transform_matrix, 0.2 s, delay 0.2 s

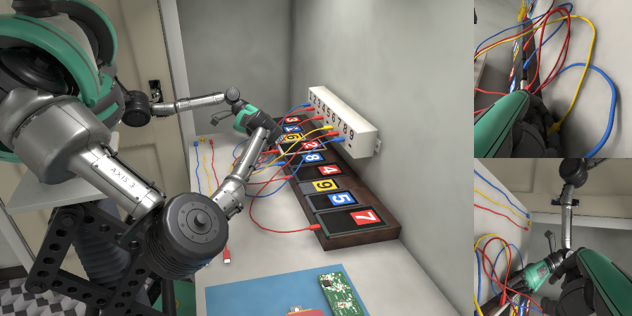R 445 79 1009, 59 57 -57, -60 78 15, 11, tips 15 28 125, 15 65 125, 6 44 74, -10 40 66, -22 39 59. L 519 234 849, 44 6 -90, -14 99 0, 2, tips 18 -34 105, 18 -57 107, 6 -44 70, -10 -41 62, -21 -39 55. Base. Camera 209 -687 1418, 18 83 -52, 97 -25 -6
right matrix: -0.537 -0.602 0.591 0.445 -0.255 0.784 0.566 0.079 -0.804 0.153 -0.574 1.009; gripper: 0.011; thumb: 0.015 0.028 0.125; index: 0.015 0.065 0.125; middle: 0.006 0.044 0.074; ring: -0.010 0.040 0.066; little: -0.022 0.039 0.059
left matrix: -0.889 -0.141 0.435 0.519 -0.128 0.990 0.061 0.234 -0.440 -0.002 -0.898 0.849; gripper: 0.002; thumb: 0.018 -0.034 0.105; index: 0.018 -0.057 0.107; middle: 0.006 -0.044 0.070; ring: -0.010 -0.041 0.062; little: -0.021 -0.039 0.055
base: 0.000 0.000 0.000

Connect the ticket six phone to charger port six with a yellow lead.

right matrix: -0.537 -0.602 0.591 0.445 -0.255 0.784 0.566 0.079 -0.804 0.153 -0.575 1.009; gripper: 0.012; thumb: 0.015 0.028 0.124; index: 0.015 0.066 0.125; middle: 0.006 0.043 0.073; little: -0.021 0.039 0.059
left matrix: -0.889 -0.141 0.436 0.513 -0.127 0.990 0.061 0.234 -0.440 -0.001 -0.898 0.850; gripper: 0.000; thumb: 0.018 -0.036 0.106; index: 0.019 -0.053 0.106; middle: 0.006 -0.044 0.065; ring: -0.010 -0.041 0.059; little: -0.021 -0.040 0.053
